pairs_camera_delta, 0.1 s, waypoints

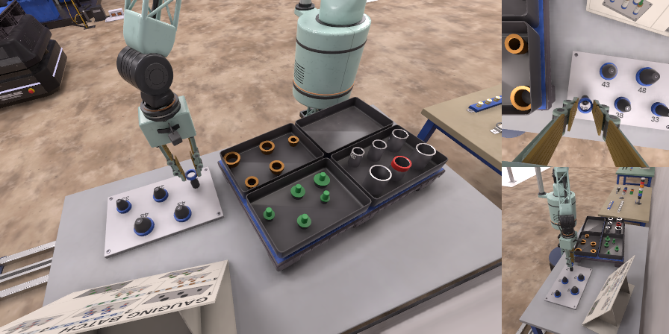R -197 12 752, 7 64 77, -94 30 -16, 37. Base. Camera 666, -7 -64 -77

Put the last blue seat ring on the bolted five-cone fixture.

position x=+1 y=+5 z=+5 grip=-37 | base forward=+0 left=+0 turn_left=+0.0
